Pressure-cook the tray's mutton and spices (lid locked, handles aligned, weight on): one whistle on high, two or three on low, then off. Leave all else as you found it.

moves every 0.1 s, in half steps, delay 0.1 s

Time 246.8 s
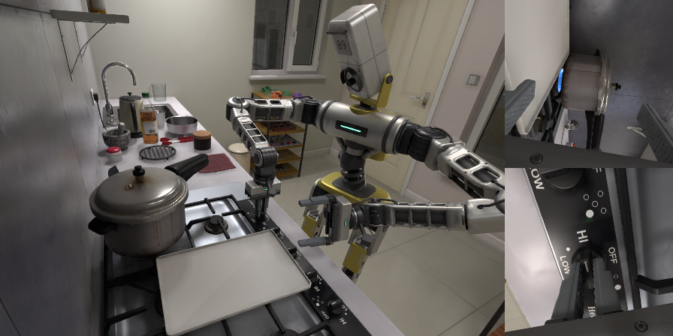C526 R515638439500600500411500455012e489564503 L537607389402507480490401512110e647574366

hold
hold
hold
hold
hold
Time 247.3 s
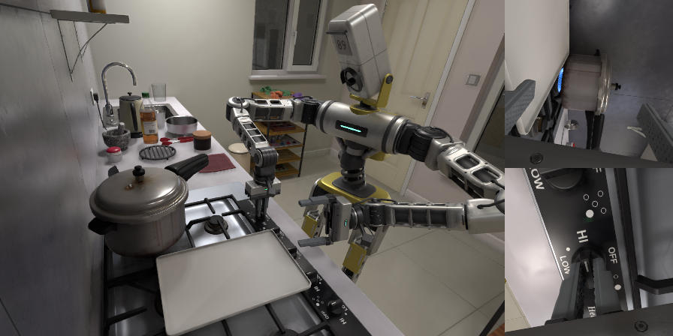C526 R515638439500600500411500455012e489564503 L537607389402507480490401512110e647574366

hold
hold
hold
hold
hold
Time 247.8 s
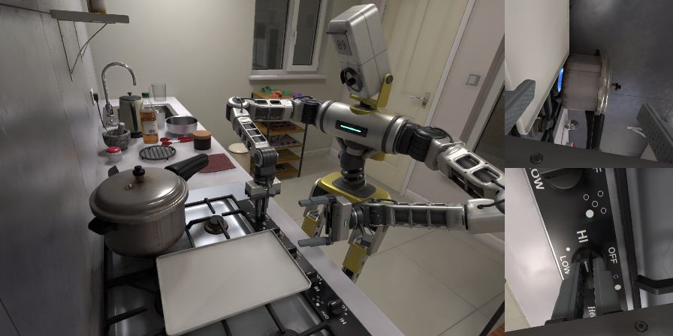C526 R515638439500600500411500455012e489564503 L537607389402507480490401512110e647574366

hold
hold
hold
hold
hold
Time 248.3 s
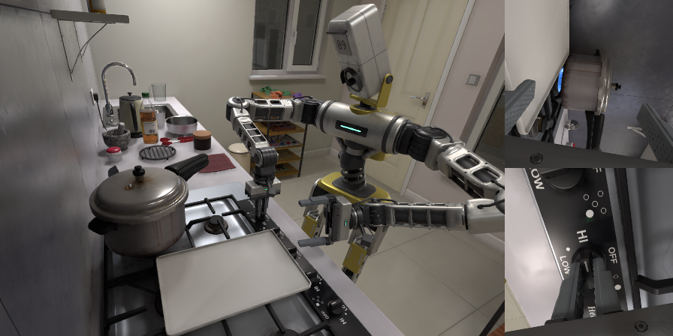C526 R515638439500600500411500455012e489564503 L537607389402507480490401512110e647574366

hold
hold
hold
hold
hold
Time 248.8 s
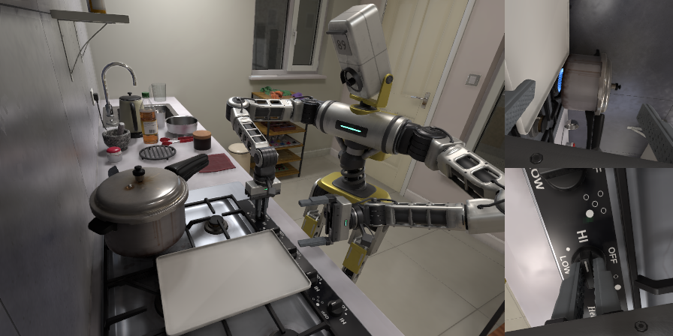C526 R515638439500600500411500455012e489564503 L537607389402507480490401512110e647574366

hold
hold
hold
hold
hold
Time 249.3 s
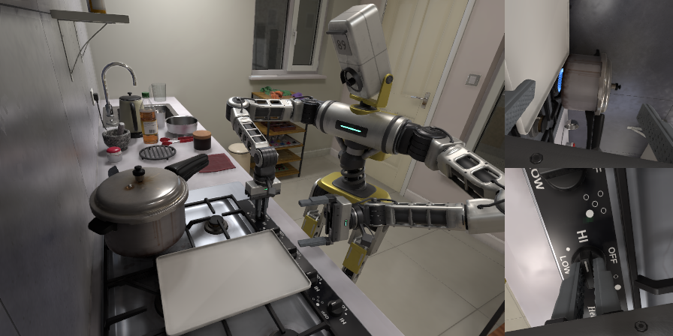C526 R515638439500600500411500455012e489564503 L537607389402507480490401512110e647574366

hold
hold
hold
hold
hold
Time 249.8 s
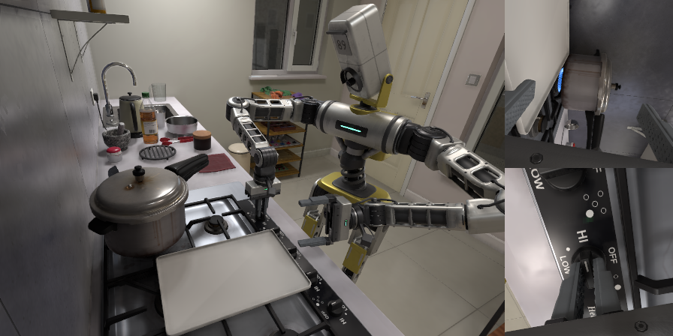C526 R515638439500600500411500455012e489564503 L537607389402507480490401512110e647574366

hold
hold
hold
hold
hold
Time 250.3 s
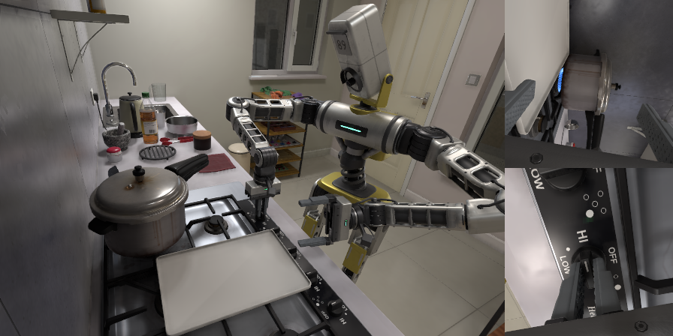C526 R515638439500600500411500455012e489564503 L537607389402507480490401512110e647574366

hold
hold
hold
hold
hold
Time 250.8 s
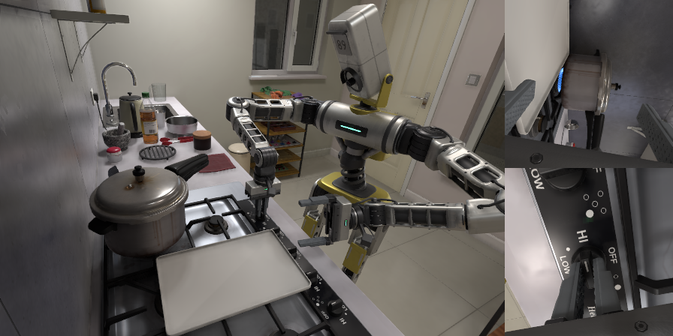C526 R515638439500600500411500455012e489564503 L537607389402507480490401512110e647574366

hold
hold
hold
hold
hold
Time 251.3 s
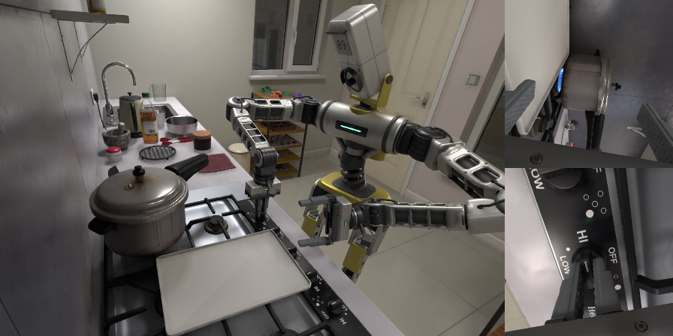C526 R515638439500600500411500455012e489564503 L537607389402507480490401512110e647574366

hold
hold
hold
hold
hold
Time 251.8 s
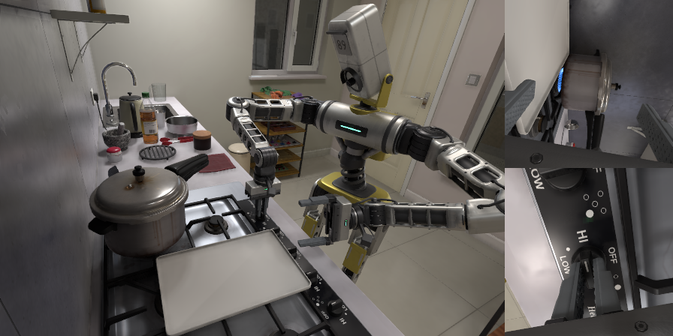C526 R515638439500600500411500455012e489564503 L537607389402507480490401512110e647574366

hold
hold
hold
hold
hold
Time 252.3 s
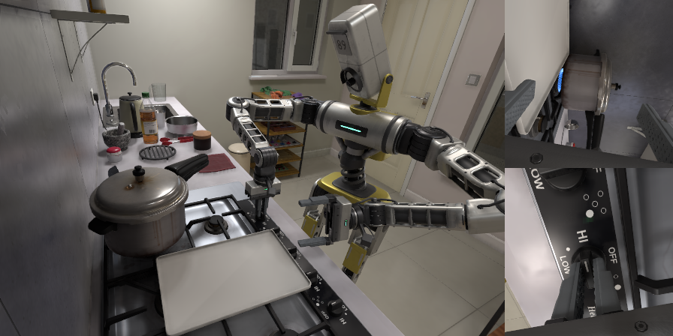C526 R515638439500600500411500455012e489564503 L537607389402507480490401512110e647574366

hold
hold
hold
hold
hold
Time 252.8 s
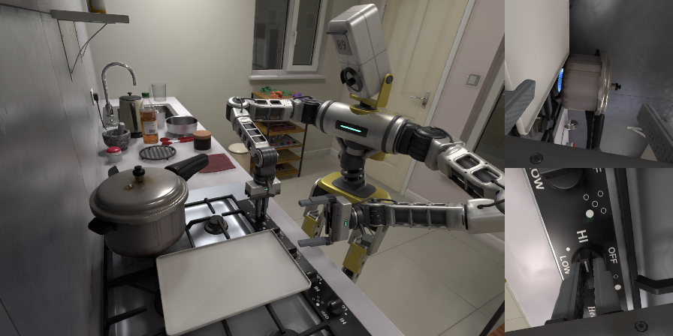C526 R515638439500600500411500455012e489564503 L537607389402507480490401512110e647574366

hold
hold
hold
hold
hold
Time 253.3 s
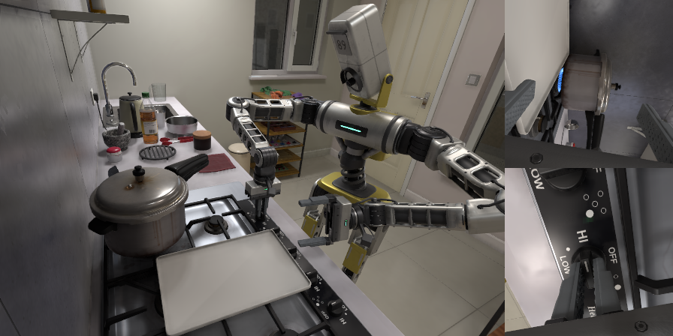C526 R515638439500600500411500455012e489564503 L537607389402507480490401512110e647574366

hold
hold
hold
hold
hold
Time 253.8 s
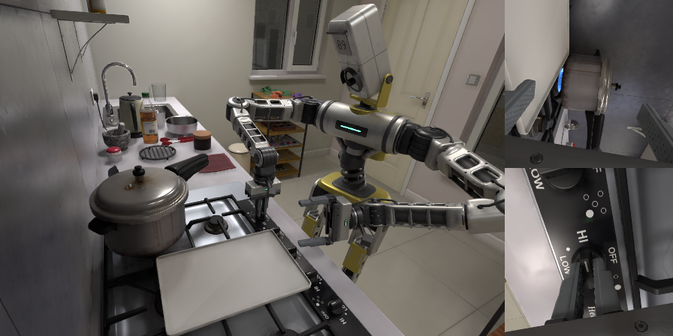C526 R515638439500600500411500455012e489564503 L537607389402507480490401512110e647574366

hold
hold
hold
hold
hold
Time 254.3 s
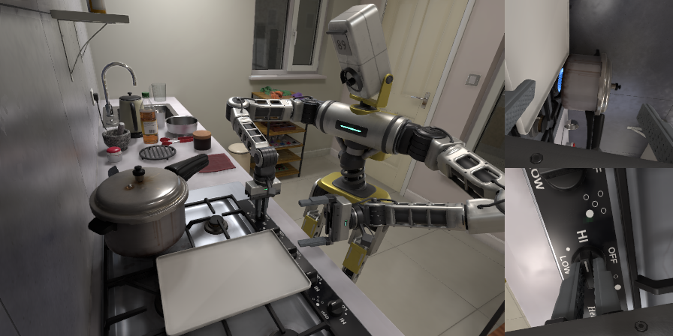C526 R515638439500600500411500455012e489564503 L537607389402507480490401512110e647574366

hold
hold
hold
hold
hold
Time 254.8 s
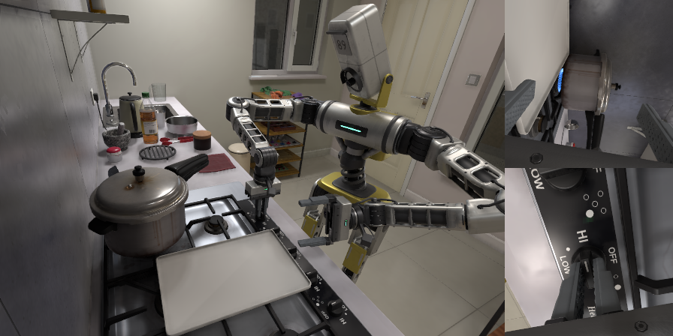C526 R515638439500600500411500455012e489564503 L537607389402507480490401512110e647574366

hold
hold
hold
hold
hold
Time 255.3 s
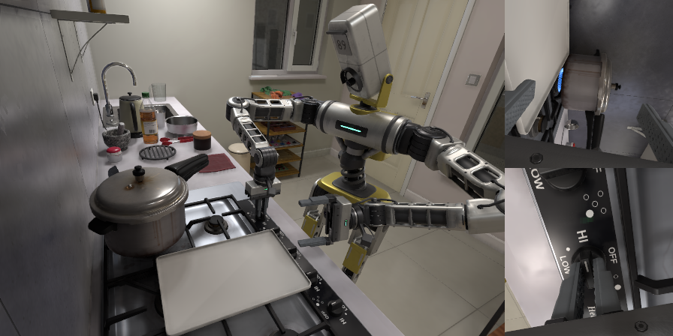C526 R515638439500600500411500455012e489564503 L537607389402507480490401512110e647574366

hold
hold
hold
hold
hold
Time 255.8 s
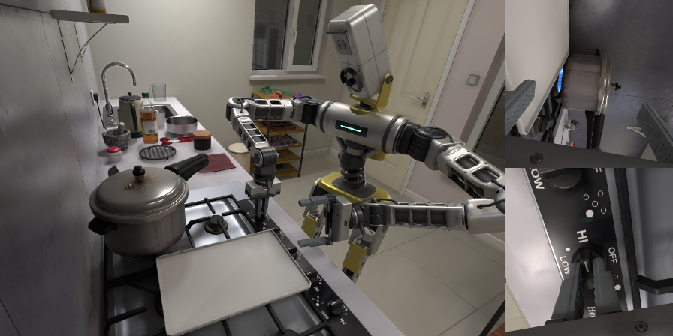C526 R515638439500600500411500455012e489564503 L537607389402507480490401512110e647574366

hold
hold
hold
hold
hold
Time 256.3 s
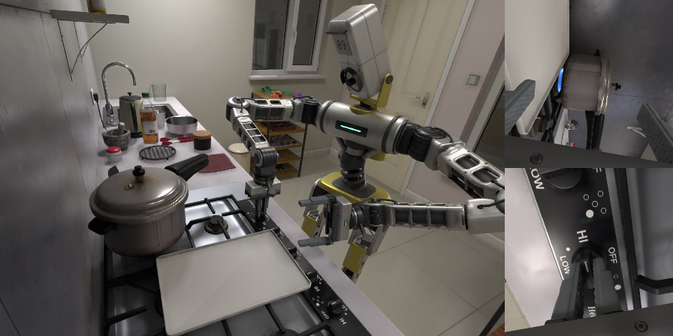C526 R515638439500600500411500455012e489564503 L537607389402507480490401512110e647574366

hold
hold
hold
hold
hold
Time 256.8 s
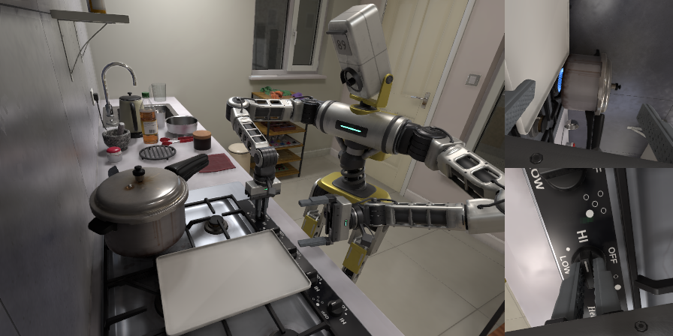C526 R515638439500600500411500455012e489564503 L537607389402507480490401512110e647574366

hold
hold
hold
hold
hold
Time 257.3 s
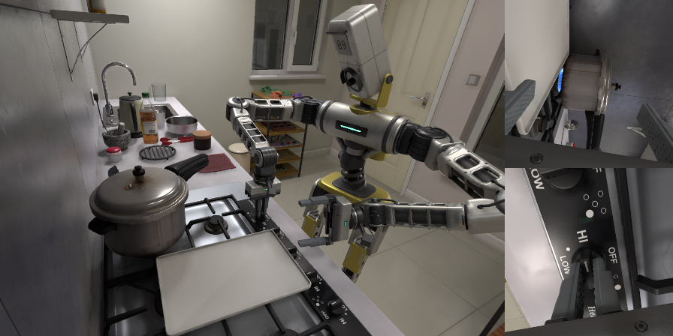C526 R515638439500600500411500455012e489564503 L537607389402507480490401512110e647574366

hold
hold
hold
hold
hold
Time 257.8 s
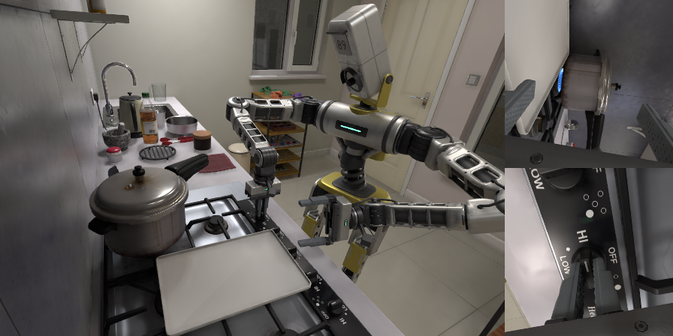C526 R515638439500600500411500455012e489564503 L537607389402507480490401512110e647574366

hold
hold
hold
hold
hold
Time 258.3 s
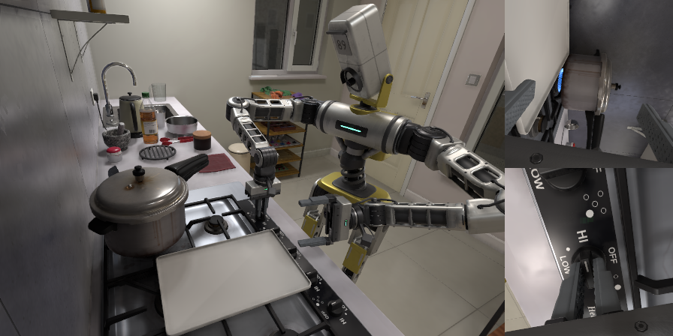C526 R515638439500600500411500455012e489564503 L537607389402507480490401512110e647574366

hold
hold
hold
hold
hold
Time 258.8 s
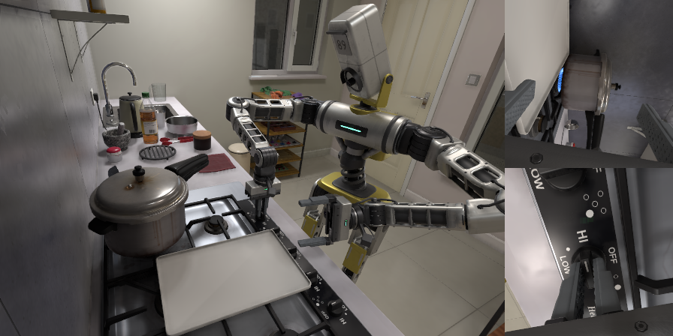C526 R515638439500600500411500455012e489564503 L537607389402507480490401512110e647574366

hold
hold
hold
hold
hold
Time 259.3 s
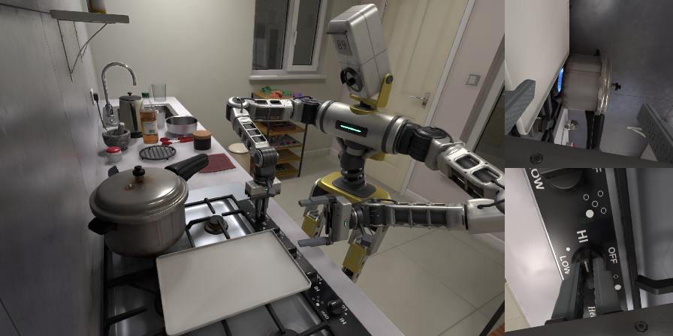C526 R515638439500600500411500455012e489564503 L537607389402507480490401512110e647574366

hold
hold
hold
hold
hold
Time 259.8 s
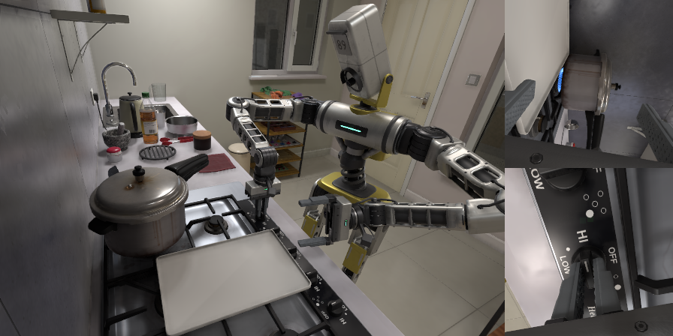C526 R515638439500600500411500455012e489564503 L537607389402507480490401512110e647574366

hold
hold
hold
hold
hold
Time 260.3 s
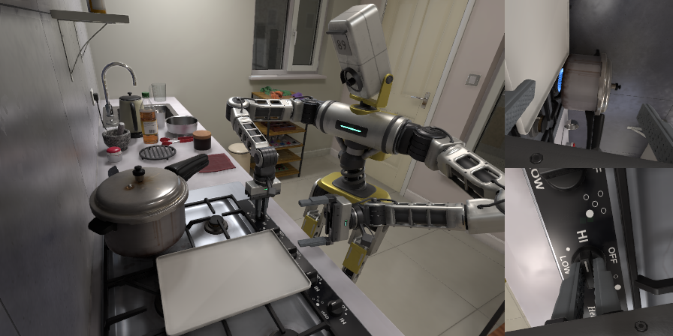C526 R515638439500600500411500455012e489564503 L537607389402507480490401512110e647574366

hold
hold
hold
hold
hold
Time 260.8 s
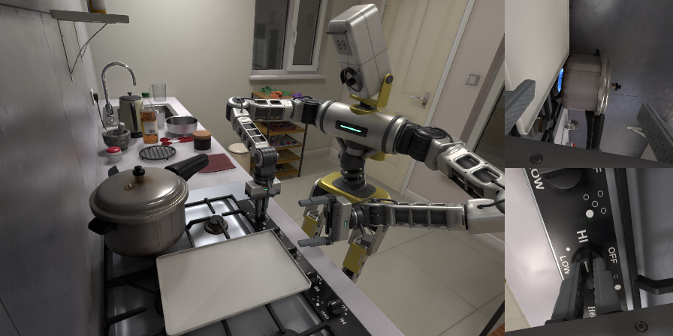C526 R515638439500600500411500455012e489564503 L537607389402507480490401512110e647574366

hold
hold
hold
hold
hold
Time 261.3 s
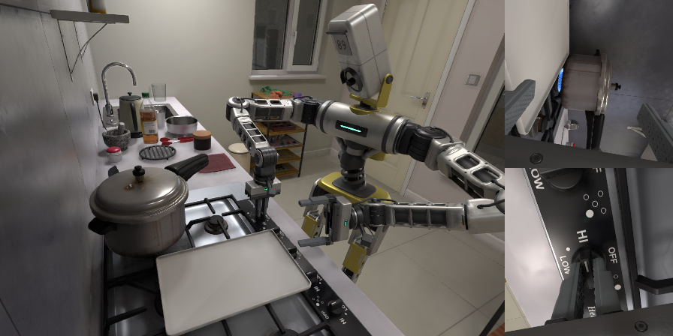C526 R515638439500600500411500455012e489564503 L537607389402507480490401512110e647574366

hold
hold
hold
hold
hold
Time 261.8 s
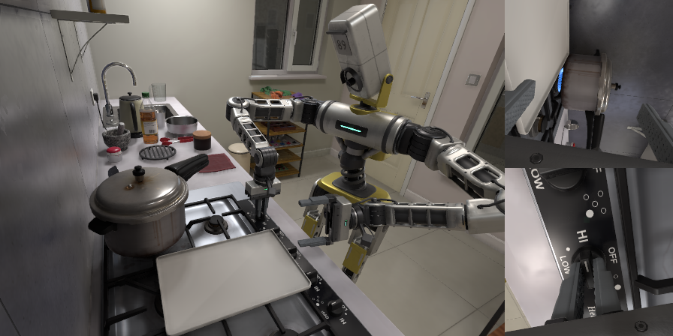C526 R515638439500600500411500455012e489564503 L537607389402507480490401512110e647574366

hold
hold
hold
hold
hold
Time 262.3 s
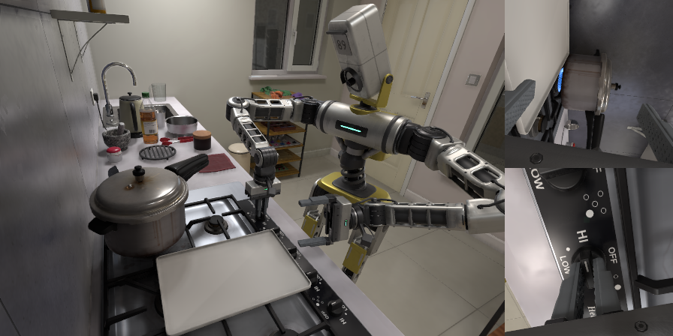C526 R515638439500600500411500455012e489564503 L537607389402507480490401512110e647574366

hold
hold
hold
hold
hold
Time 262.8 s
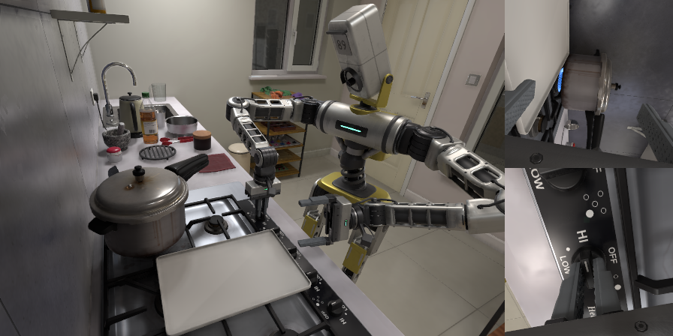C526 R515638439500600500411500455012e489564503 L537607389402507480490401512110e647574366

hold
hold
hold
hold
hold
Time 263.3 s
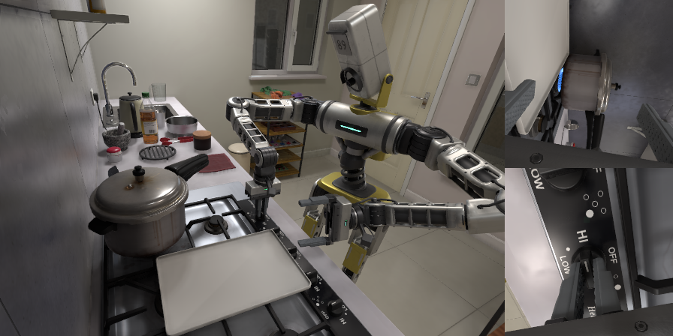C526 R515638439500600500411500455012e489564503 L537607389402507480490401512110e647574366

hold
hold
hold
hold
hold
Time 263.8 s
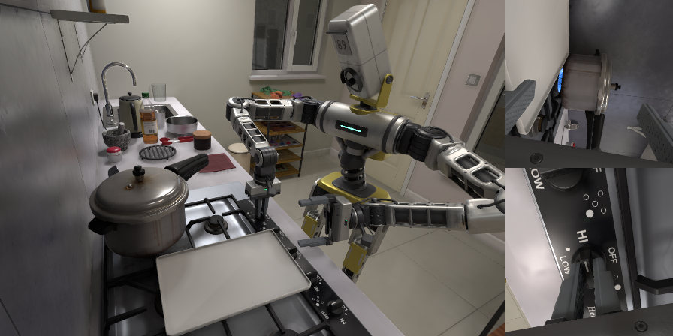C526 R515638439500600500411500455012e489564503 L537607389402507480490401512110e647574366

hold
hold
hold
hold
hold
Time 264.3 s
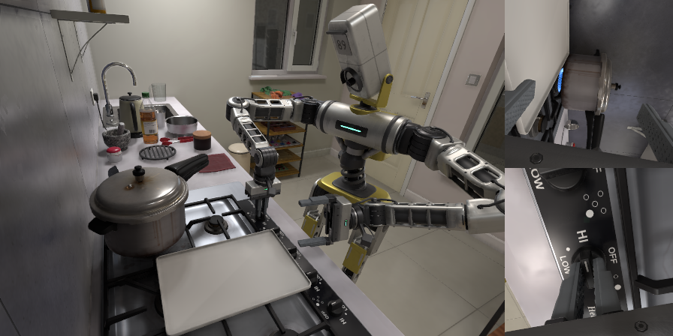C526 R515638439500600500411500455012e489564503 L537607389402507480490401512110e647574366

hold
hold
hold
hold
hold
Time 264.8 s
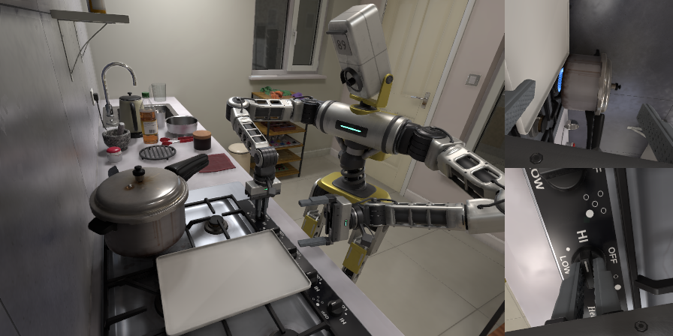C526 R515638439500600500411500455012e489564503 L537607389402507480490401512110e647574366

hold
hold
hold
hold
hold
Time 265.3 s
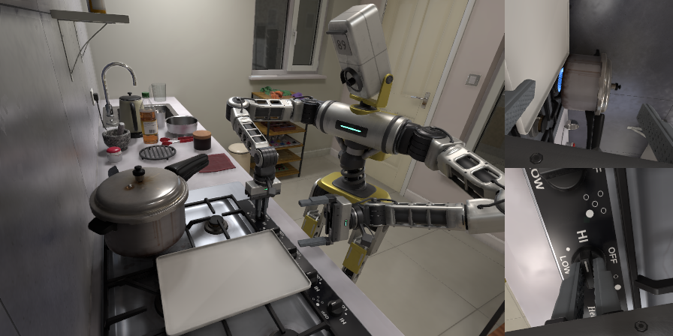C526 R515638439500600500411500455012e489564503 L537607389402507480490401512110e647574366

hold
hold
hold
hold
hold
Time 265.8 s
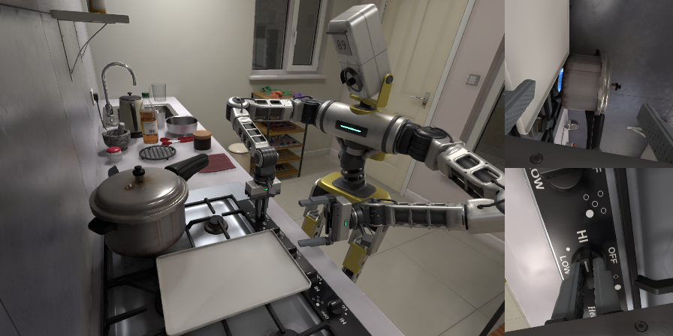C526 R515638439500600500411500455012e489564503 L537607389402507480490401512110e647574366

hold
hold
hold
hold
hold
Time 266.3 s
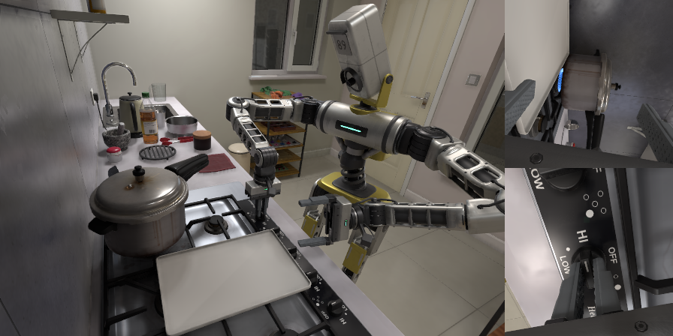C526 R515638439500600500411500455012e489564503 L537607389402507480490401512110e647574366

hold
hold
hold
hold
hold
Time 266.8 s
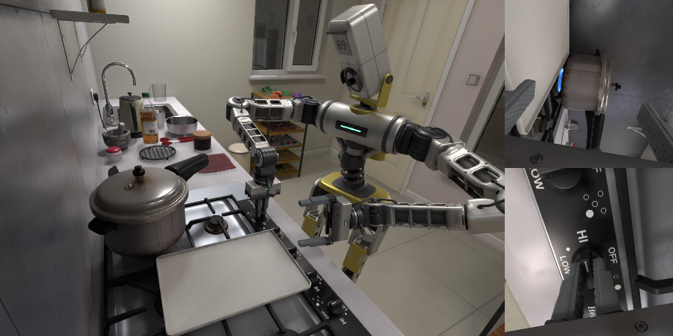C526 R515638439500600500411500455012e489564503 L537607389402507480490401512110e647574366

hold
hold
hold
hold
hold
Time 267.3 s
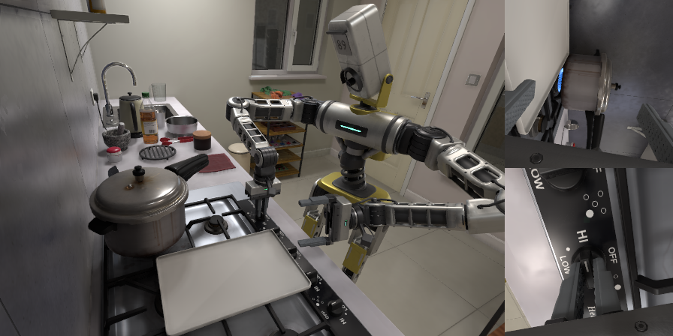C526 R515638439500600500411500455012e489564503 L537607389402507480490401512110e647574366

hold
hold
hold
hold
hold
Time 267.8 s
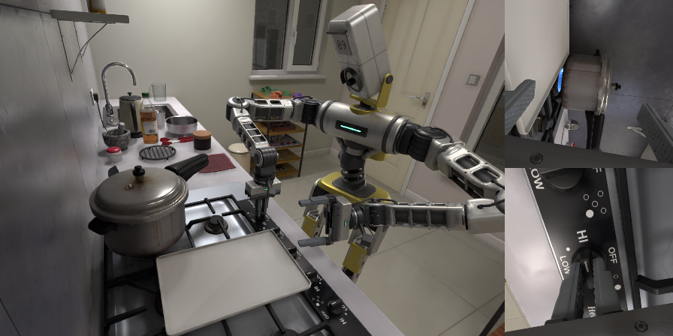C526 R515638439500600500411500455012e489564503 L537607389402507480490401512110e647574366

hold
hold
hold
hold
hold
